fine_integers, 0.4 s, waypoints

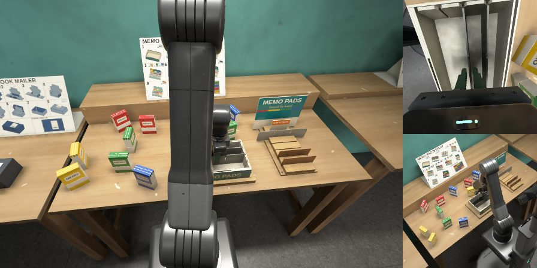R 411 -128 67, 0 0 -100, 100 0 0, 14. Base. Head -6 44. Camera -87 -9 698, 71 -8 -70, -11 -99 0
41105,-12767,6744,-22160,-22236,23,1404,0,0,0,-1096,7709

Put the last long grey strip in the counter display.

41188,-12960,9468,-22083,-22283,-7,1400,48,6,-5,-1079,7708
